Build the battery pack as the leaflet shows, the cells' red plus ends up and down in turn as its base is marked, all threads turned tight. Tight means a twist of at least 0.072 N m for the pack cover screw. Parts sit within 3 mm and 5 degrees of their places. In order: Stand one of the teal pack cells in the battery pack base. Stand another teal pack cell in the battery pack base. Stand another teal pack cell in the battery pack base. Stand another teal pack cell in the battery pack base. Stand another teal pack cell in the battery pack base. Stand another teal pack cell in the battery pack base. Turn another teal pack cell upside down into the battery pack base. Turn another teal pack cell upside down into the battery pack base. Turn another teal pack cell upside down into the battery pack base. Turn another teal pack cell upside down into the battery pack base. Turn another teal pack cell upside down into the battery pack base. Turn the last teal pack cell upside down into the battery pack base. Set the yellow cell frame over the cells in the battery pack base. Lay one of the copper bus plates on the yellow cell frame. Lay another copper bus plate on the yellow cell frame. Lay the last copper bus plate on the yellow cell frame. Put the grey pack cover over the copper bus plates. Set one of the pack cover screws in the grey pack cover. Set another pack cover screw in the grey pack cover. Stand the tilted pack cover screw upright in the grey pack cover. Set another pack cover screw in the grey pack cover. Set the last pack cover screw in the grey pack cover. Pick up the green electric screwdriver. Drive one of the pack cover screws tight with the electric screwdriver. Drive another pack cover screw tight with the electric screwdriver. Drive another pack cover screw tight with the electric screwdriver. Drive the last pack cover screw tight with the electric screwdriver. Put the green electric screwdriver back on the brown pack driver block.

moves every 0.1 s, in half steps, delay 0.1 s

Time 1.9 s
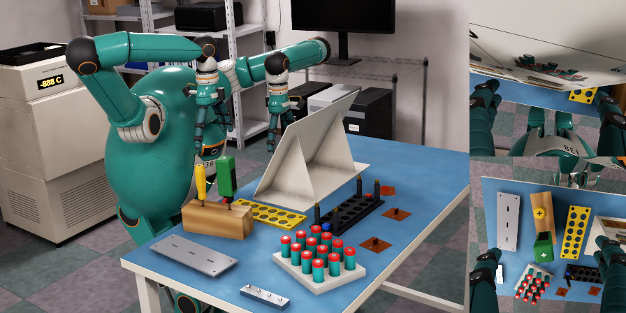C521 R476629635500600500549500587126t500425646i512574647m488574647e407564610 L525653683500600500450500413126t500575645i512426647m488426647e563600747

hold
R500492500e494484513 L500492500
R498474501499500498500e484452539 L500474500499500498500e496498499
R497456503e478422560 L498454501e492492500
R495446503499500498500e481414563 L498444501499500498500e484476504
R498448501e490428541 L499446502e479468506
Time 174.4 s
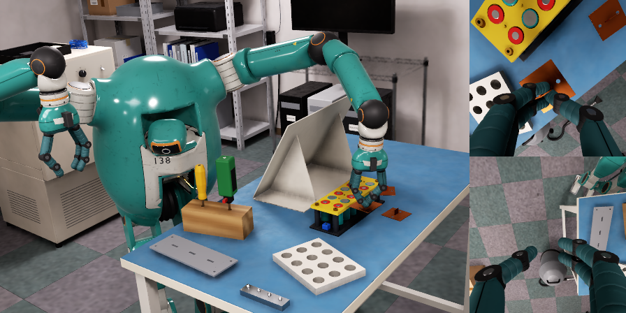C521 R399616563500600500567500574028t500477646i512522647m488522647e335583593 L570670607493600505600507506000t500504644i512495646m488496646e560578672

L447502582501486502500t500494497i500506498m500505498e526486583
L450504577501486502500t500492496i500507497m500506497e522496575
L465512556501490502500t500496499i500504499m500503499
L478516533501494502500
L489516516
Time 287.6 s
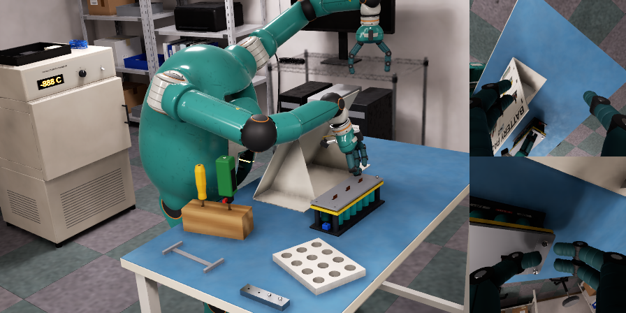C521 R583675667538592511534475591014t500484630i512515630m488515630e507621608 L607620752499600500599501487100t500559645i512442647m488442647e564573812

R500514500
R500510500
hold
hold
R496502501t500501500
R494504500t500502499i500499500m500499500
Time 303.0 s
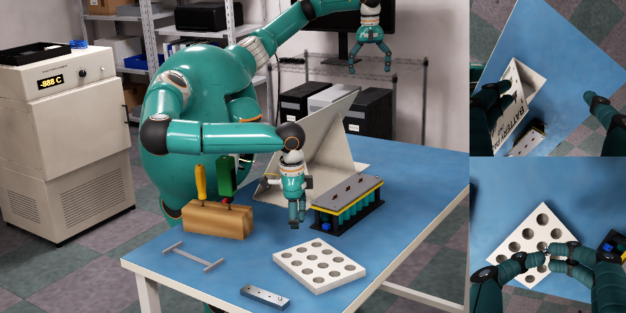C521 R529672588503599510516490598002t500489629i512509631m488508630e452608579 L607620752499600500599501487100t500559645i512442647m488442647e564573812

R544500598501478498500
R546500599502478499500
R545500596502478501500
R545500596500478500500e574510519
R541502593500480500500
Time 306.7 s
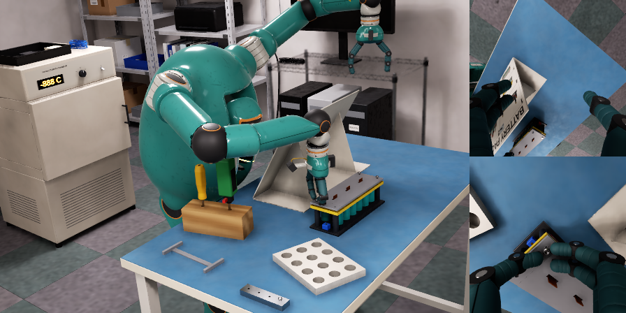C521 R545679626501599511486489598010t500485629i512512631m488511630e478618586 L607620752499600500599501487100t500559645i512442647m488442647e564573812

R500496500m500502500
R501478498i500500499m500501500
R498460491m500501500
R485466460499502502500m500501501
R472484423
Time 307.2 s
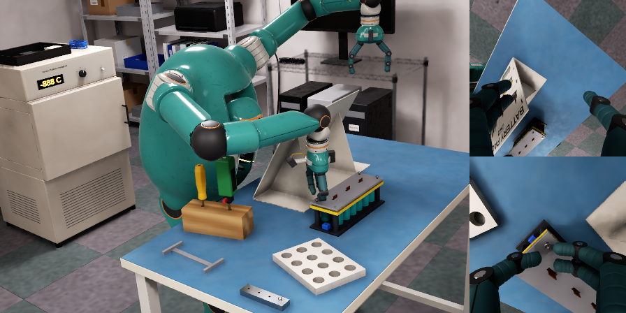C521 R545673625501599511486489598014t500484629i512515630m488515630e476614585 L607620753499600500599501487100t500559645i512442647m488442647e564573812

R465496404500502500500
R463500398500502500500
R461502397500504500500
R463502399
R463502399500502500500
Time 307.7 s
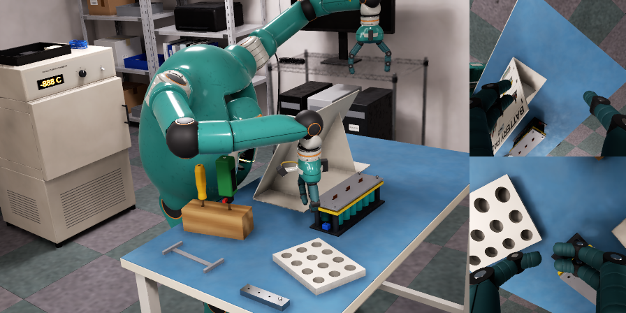C521 R536672601501599511489489599014t500484629i512515630m488515631e463611580 L607620752499600500599501487100t500559645i512442647m488442647e564573812

R463502399500502500500
R461504397498504499500
R463504398
R465502400499502502500
R463502399499504502500
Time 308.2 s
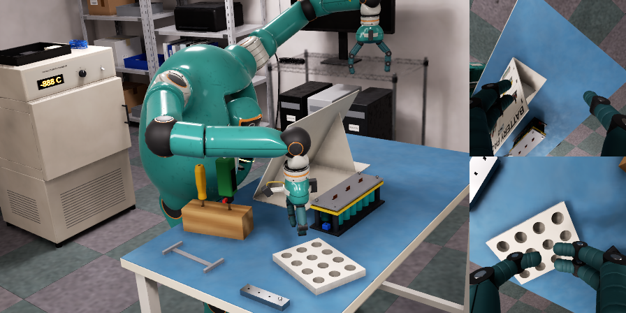C521 R525673570501599511491489599014t500484629i512515630m488515631e452608579 L607620752499600500599501487100t500559645i512442647m488442647e564573812

R463502399
R464504402498502499500
R467516407498502499500
R470532418
R478552441499502502500
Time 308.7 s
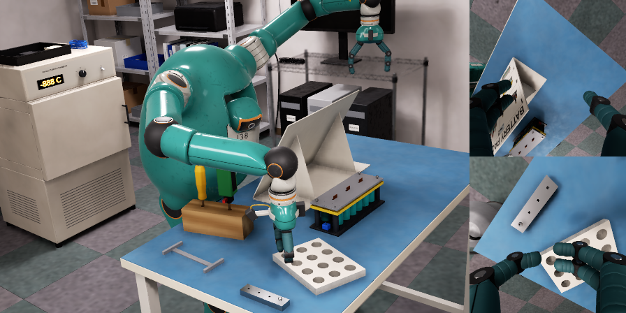C521 R517674546502599511494489599014t500484629i512515630m488515631e453610579 L607620752499600500599501487100t500559645i512442647m488442647e564573812

R489568468
R496568486
R499552496
R500528500
hold
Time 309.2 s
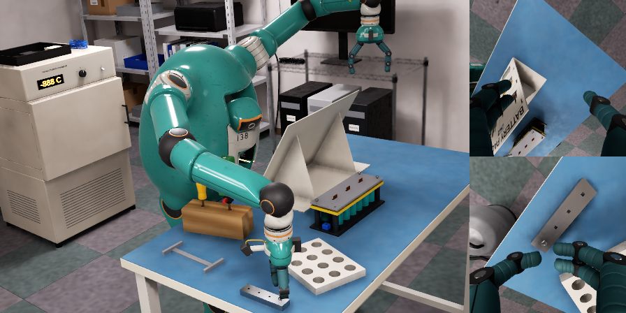C521 R514690537501599511495489599014t500484629i512515630m488515631e459618581 L607620752499600500599501487100t500559645i512442647m488442647e564573812

hold
hold
R500510500
R501518498
R500520500
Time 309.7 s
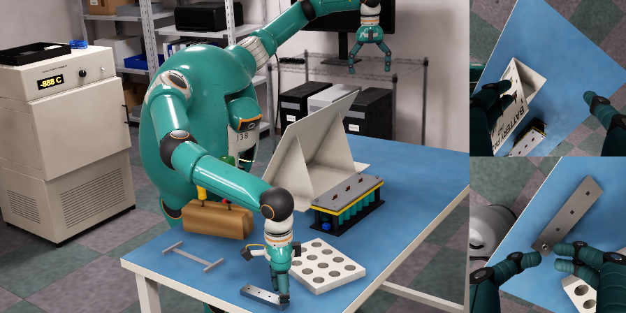C521 R513692537501599511495489599014t500484629i512515630m488515631e460619581 L607620753499600500599501487100t500559645i512442647m488442647e564573812

R500518500
R500514500
R500510500
R500506500
hold
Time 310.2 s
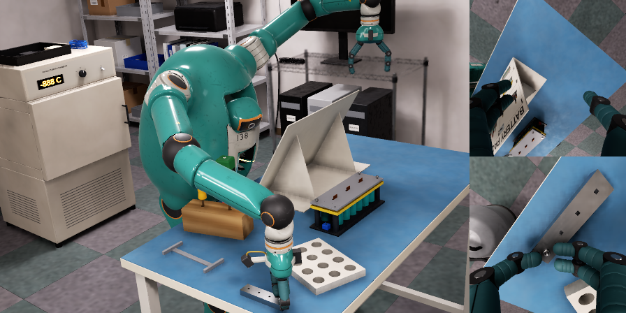C521 R514696537501599511495489599013t500484628i512515630m488515631e461621581 L607620753499600500599501487100t500559645i512442647m488442647e564573812

R500504500500500500500t500499501
Rt500503501i500496500m500496500
Rt500504501i500495500m500495500
Rm500495500
Rt500503501i500495500m500495500
Ri500495500m500495500
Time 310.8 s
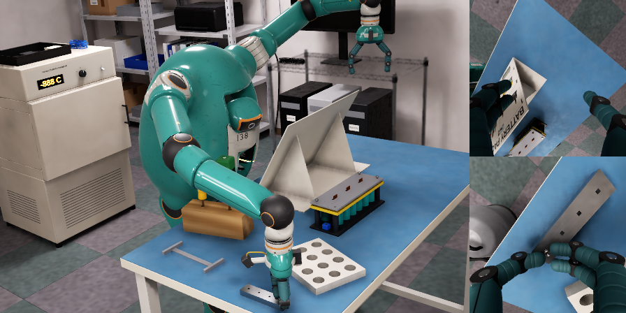C521 R513696537501599510495490599004t500489628i512510631m488510631e461621582 L607620752498600500599501487100t500559645i512442647m488442647e564573812

Rt500497501i500501500m500495500
Rt500498500i500500499m500500499
hold
Rt500500501i500498499m500501499
Ri500498500
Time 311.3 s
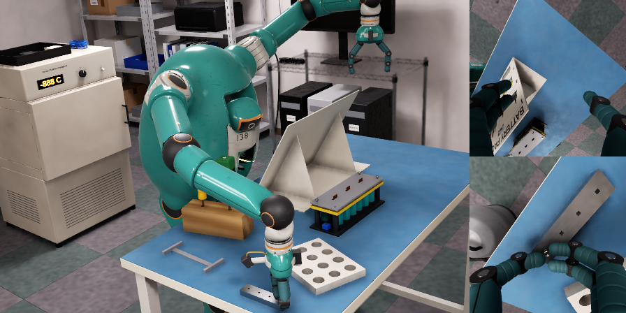C521 R513696537501599511495490599003t500489628i512510630m488508630e461621582 L607620753499600500599501487100t500559645i512442647m488442647e564573812

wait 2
R500500500
hold
R500500500
R500494500
R500484500
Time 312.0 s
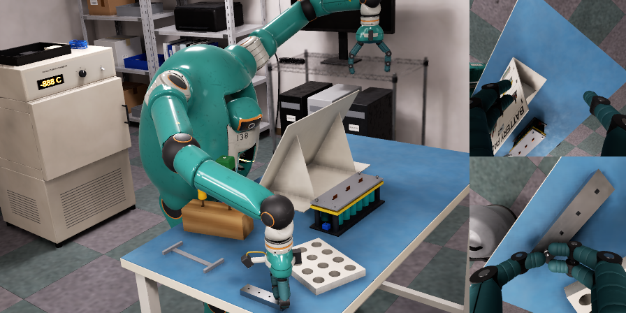C521 R513696537501599511495489599002t500489629i512509631m488507630e461621581 L607620753499600500599501487100t500559645i512442647m488442647e564573812

R502468501t500501500
R502452501
R500430500
R500412500
R500422500
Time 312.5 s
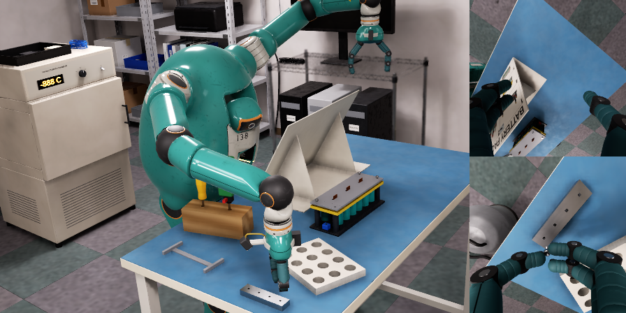C521 R514682537501599510495490599002t500489629i512509631m488507630e458615580 L607620752499600500599501487100t500559645i512442647m488442647e564573812

R500444500
R500470500
hold
hold
hold
R511500520
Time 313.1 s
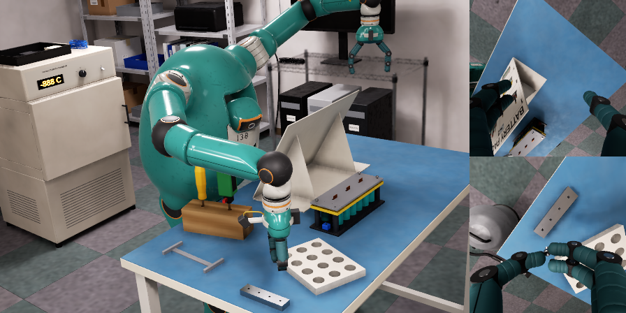C521 R514672537501599511495490599002t500489629i512509631m488507630e456609579 L607620752499600500599501487100t500559645i512442647m488442647e564573812

R522500540
R534500562500502500500
R545500580
R550500592
R550500592500502500500
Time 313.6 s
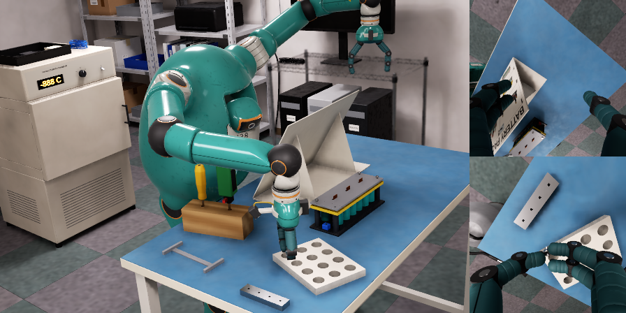C521 R521672550501599510496490599002t500489629i512509631m488507630e454609579 L607620752499600500599501487100t500559645i512442647m488442647e564573812

R552500592e516496503
R552500592
R552500594502502499500
R552500594
R550500592
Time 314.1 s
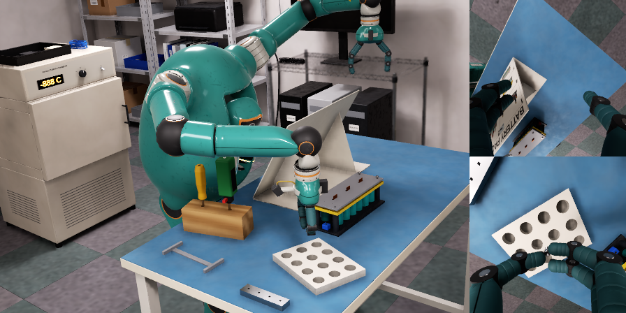C521 R536672578501599510497490599002t500489629i512509631m488507630e462610580 L607620752499600500599501487100t500559645i512442647m488442647e564573812

R550500592500502500500
R550500592
R551500590
R551500590
R546504586501502498500
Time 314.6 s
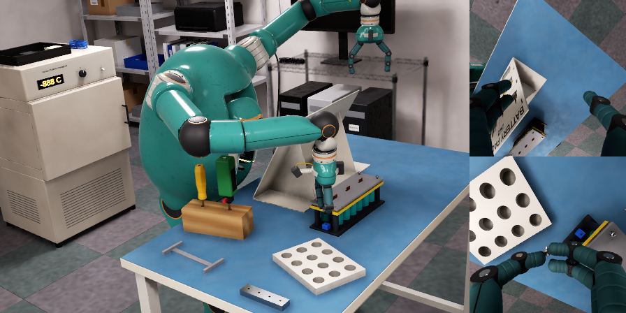C521 R550672603501599510498490599002t500489629i512509631m488507630e477613585 L607620752499600500599501487100t500559645i512442647m488442647e564573812

R535508566
R524512545
R512508522
hold
R500500500
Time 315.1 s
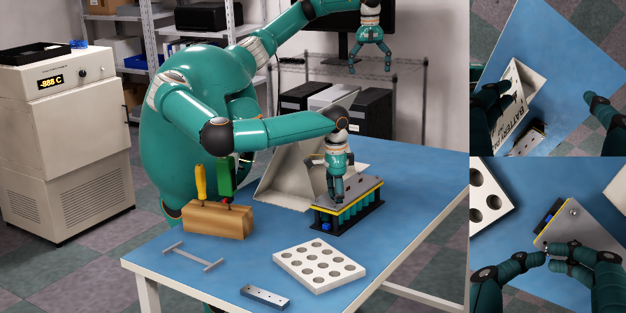C521 R557674616502599510499490599002t500489629i512509631m488507630e484615588 L607620753499600500599501487100t500559645i512442647m488442647e564573812

hold
R500502500
R501508498
R501516496
R499518498
R499516498
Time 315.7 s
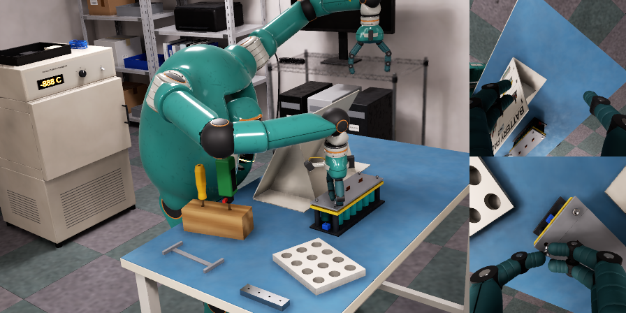C521 R557677616502599510499490599002t500489629i512509631m488507630e484616588 L607620752499600500599501487100t500559645i512442647m488442647e564573812

R500512500
R502512501
R500510500
R500508500
R501504498
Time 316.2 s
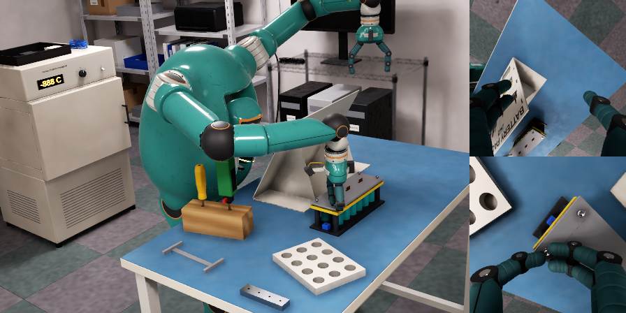C521 R557679616502599510499490599002t500489629i512509631m488507630e484618589 L607620753499600500599501487100t500559645i512442647m488442647e564573812

hold
R501498498
R501494498
hold
hold
hold
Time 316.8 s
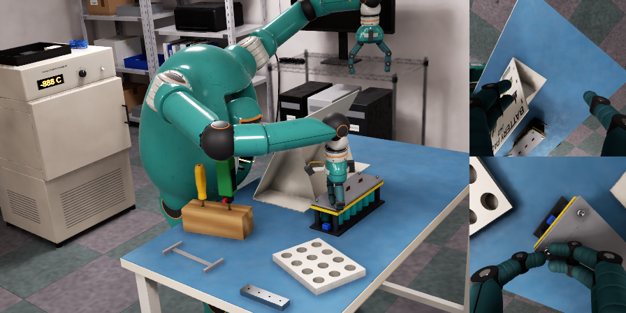C521 R557679616502599510499490599002t500489629i512509631m488507630e484617589 L607620753499600500599501487100t500559645i512442647m488442647e564573812

hold
R500500500t500498500i500500499m500501500
R500500500499500502500t500496501i500503500m500505501
Rt500495501i500505500m500507501
Ri500505500
Rt500498500m500504500
hold
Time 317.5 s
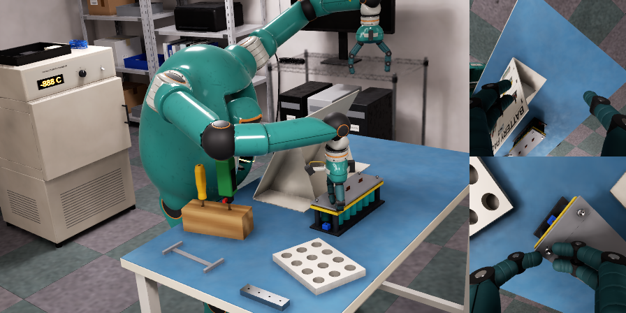C521 R557679616502599510499490599012t500484630i512514631m488514631e484617589 L607620752499600500599501487100t500559645i512442647m488442647e564573812

Rm500501500
R500498500
R500486500
R500472500
R500464500
R500466500
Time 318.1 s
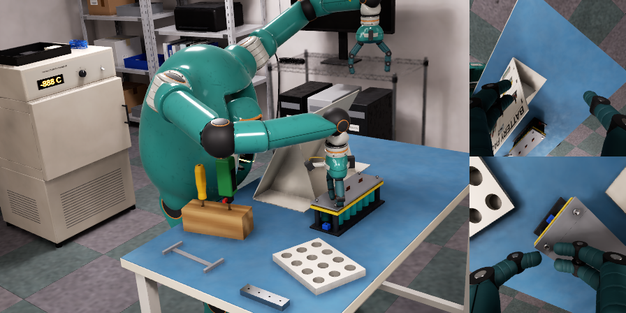C521 R557674616502599510499490599014t500484629i512515631m488515631e484615588 L607620752499600500599501487100t500559645i512442647m488442647e564573812

R500480500
hold
hold
B500500499
B497498492
B491496478
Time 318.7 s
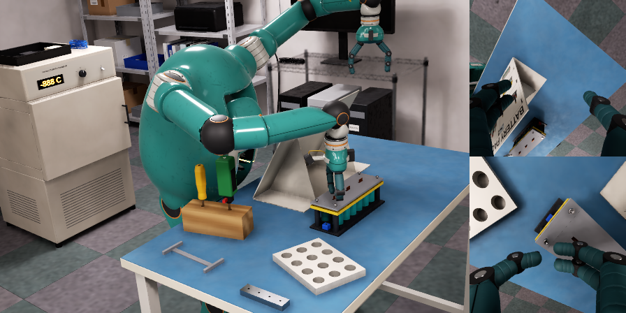C521 R556671616502599510500490599014t500484629i512515631m488515631e484614588 L608620752499600500599501487100t500559645i512442647m488442647e564573812

B484494462
B478492448
B475490439
B472489432
B471489430
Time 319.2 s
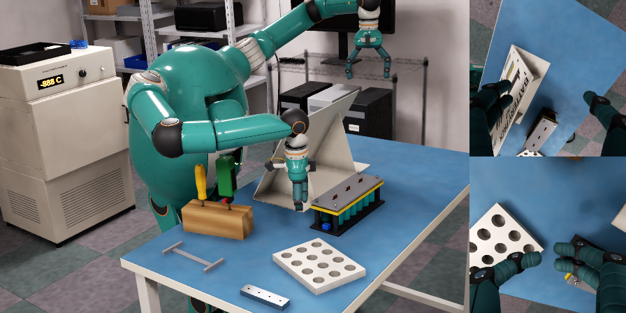C521 R526671604503599510517490598014t500484629i512515631m488515631e455614589 L601620729498600500595502469100t500559645i512442647m488442647e568573798

B472490432
B474491437
B478492447
B484494459
B490496474
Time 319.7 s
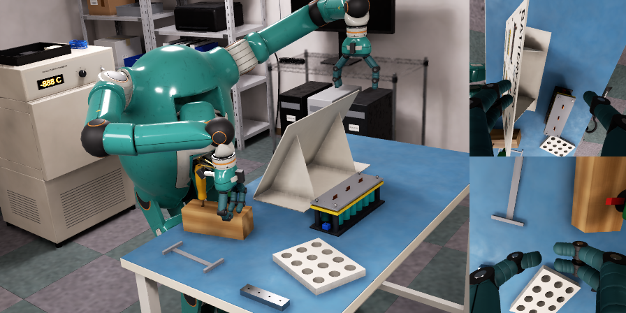C521 R482671598506599508541490591014t500484629i512515631m488515631e405614603 L585619701499600501585501447100t500559645i512442647m488442647e570573773

B496498490
hold
hold
hold
hold
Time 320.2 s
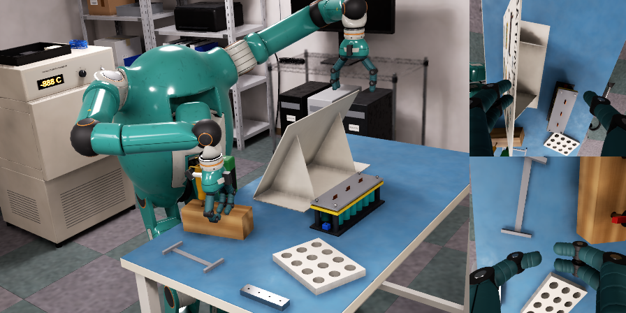C521 R479671597506599508542490590014t500484629i512515631m488515631e402614604 L584620699499600500584501446100t500559645i512442647m488442647e570573771

hold
R487486500 L482496489500506500500t500490500i500508500m500507500
R473470498 L462494472500516500500t500487500i500511500m500511500
R455450497498500501500 L440488455500524500500t500489500i500511500m500511500
R442438498497500503500 L422484446500530500500t500494500i500512500m500511500
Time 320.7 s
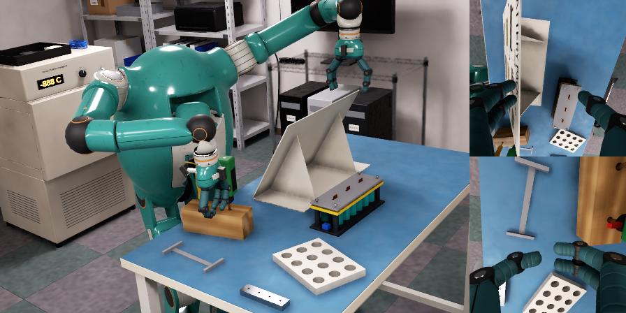C521 R473665597505600508542491590014t500484629i512515631m488515631e396610604 L576618693499600501578501437079t500548645i512452647m488452647e571572767

R437430496497500503500 L415482442500534500500t500497500i500511500m500511500
R436428498498500501500 L414484439500536500500t500496500i500505500m500504500e500474435
R436428498498500501500 L414488437500534500500t500494500i500505500m500505500e497474430
R434424497497500503500 L412492437498534501500t500503500i500501500m500501500e492474429
R434432497499500504500 L412504439499536502500t500498500i500506499m500507499
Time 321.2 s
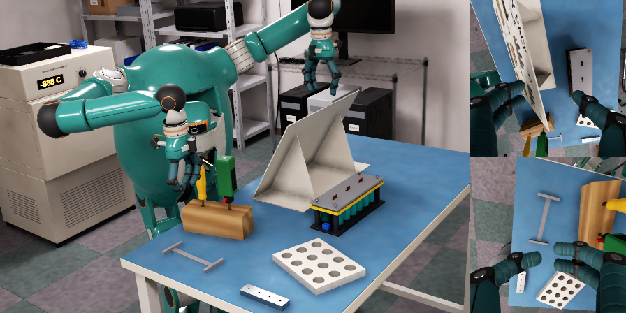C521 R457647597504600504542494590014t500484629i512515631m488515631e383600605 L555615679500600501556501417064t500542646i512461647m488461647e570566753

R435422495497500503500 L412502439498536499500t500496500i500501500m500502500
R434426497 L414508439498534499500t500495500m500501500
R435430500497500503500 L415512440499534502500t500499500i500500501m500500501
R436428498 L412514437499534502500t500496499i500504499m500504499
R440432497498500501500 L414514437500534500500t500498500i500500499m500499500e463492412
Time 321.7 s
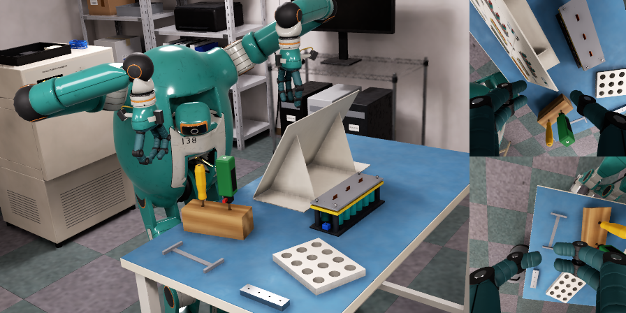C521 R439627596501600501542498591014t500484629i512515631m488515631e370590610 L531617662499600501525501403059t500540646i512463647m488464647e566563730

R451448498499500502500 L414514439498534499500i500499500e458492417
R465462498499500502500 L414516439498536499500m500498500e455500418
R484482499499500502500 L417524440498536501500m500499500e455510420
L419530443498534501500
L419538443500534500500
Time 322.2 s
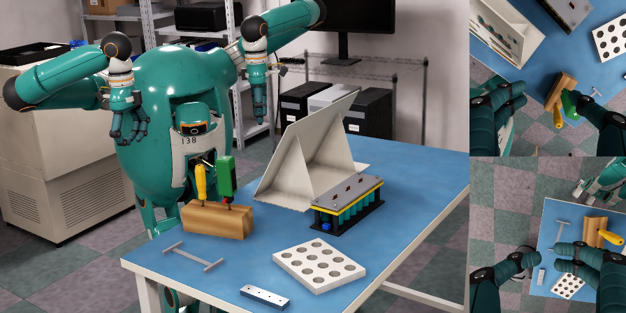C521 R430617596500600500542500591014t500484629i512515631m488515631e362585615 L505623644500600500489500401058t500538646i512463647m488463647e552564702

L417538440500534500500
L421536443498534499500
L427538450498532501500
L444536463498524501500
L464532475498514499500
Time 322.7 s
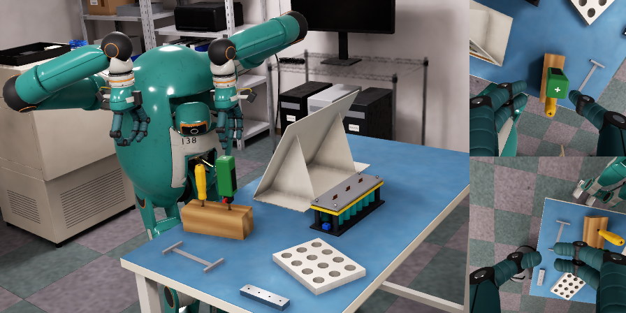C521 R430617596500600500542500591014t500484629i512515631m488515631e362585615 L486632631500600501462501408058t500538646i512463647m488463647e538570687

L483518487498506499500
hold
hold
hold
hold
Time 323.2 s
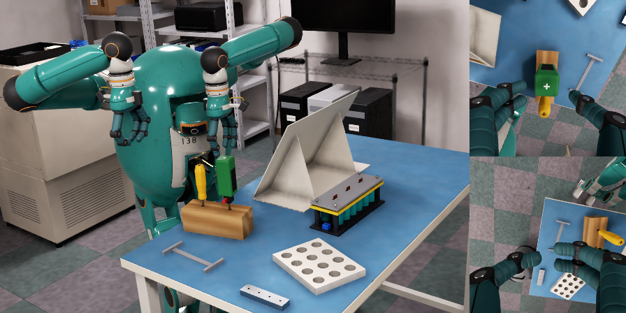C521 R430617596500600500542500591014t500484629i512515631m488515631e362585615 L483635628500600500458500409058t500538646i512463647m488463647e534572683

hold
L502502501
hold
L502500501
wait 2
L499510502
L501522504502502501500
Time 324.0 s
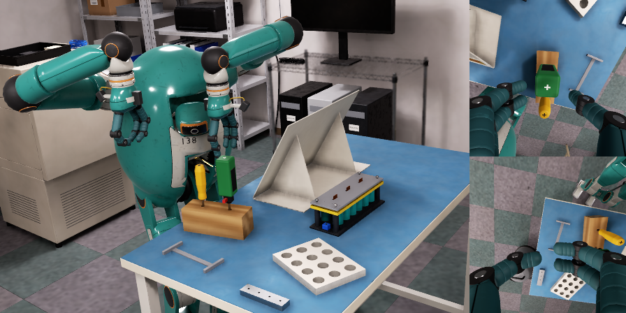C521 R430617596500600500542500591014t500484629i512515631m488515631e362585615 L483636628500600500458500409058t500538646i512463647m488463647e534573683

L501538502
L500548500
L500560500
L500568500
L502570501e500530492
